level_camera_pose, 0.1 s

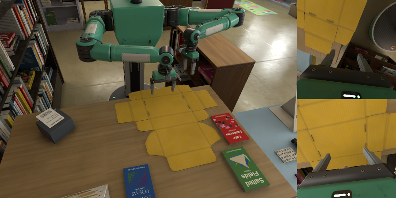R 91 646 778, 0 100 0, -97 0 -25, 104. L 261 644 975, 6 98 -17, -40 18 90, 70. Base. Camera 750, 2 67 74, 100 -3 0
R523661444500600500403500475104 L565661494506598483460518590070 B500500500

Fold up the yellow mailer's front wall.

R521667440500600500403500475101 L555666489506598479467522592068
